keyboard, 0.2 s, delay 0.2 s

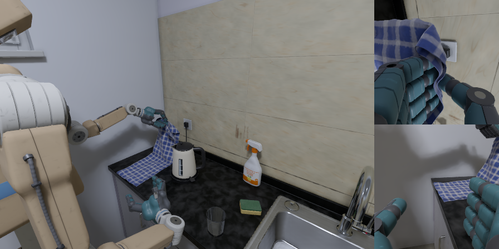R -224 590 698, -59 4 81, 81 1 59, 109, tips 0 -69 181, 43 66 184, 14 66 184, -14 66 184, -43 66 184. L -181 408 1220, 69 49 53, 39 -87 31, 0, tips 0 14 181, 43 -7 184, 14 -7 184, -14 -7 184, -43 -7 184. Camera 1515, -1 34 94, 100 3 0

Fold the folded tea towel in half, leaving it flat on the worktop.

L> a15 f7 s18
